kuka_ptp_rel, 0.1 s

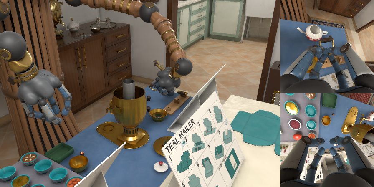R joints 77 80 -85 106 98 -86 -24, 617 -409 1038, 3 35 -94, 61 74 29, 32, tips 0 -26 179, 25 0 179, 0 25 179, -25 0 179. L joints 22 82 -118 61 104 -109 -6, 632 273 872, -66 36 -67, -43 55 72, 5, tips 0 15 176, 9 2 175, -1 -9 175, -13 -1 177. Torso joints 356. Base. Camera 1297 -897 1504, -50 74 -45, 83 55 -2

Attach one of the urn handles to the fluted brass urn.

R: PTP_REL {A1 0.19, A2 -1.71, A3 0.11, A4 2.30, A5 -0.06, A6 1.12, A7 -1.34}
R: GRIP(33.2)
L: PTP_REL {A1 0.15, A2 -0.06, A3 -0.41, A4 -1.51, A5 3.59, A6 -0.43, A7 1.44}
L: GRIP(0.0)
SET_torso({t1 0.9})
